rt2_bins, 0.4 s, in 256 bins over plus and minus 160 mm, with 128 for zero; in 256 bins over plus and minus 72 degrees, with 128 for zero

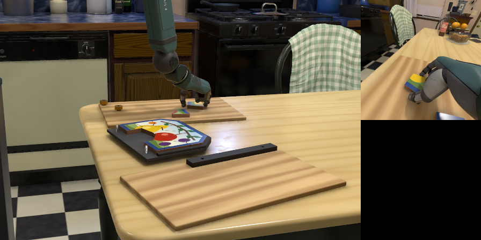R 473 441 772, -7 54 -84, 99 13 0, 37, tips 15 11 125, 15 82 126, 6 44 74. Base. Camera 409 -1138 1198, 1 96 -29, 100 0 2

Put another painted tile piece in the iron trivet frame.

0 128 128 128 128 128 128 175 128 131 128 128 124 128 128 128 128 128 128 128
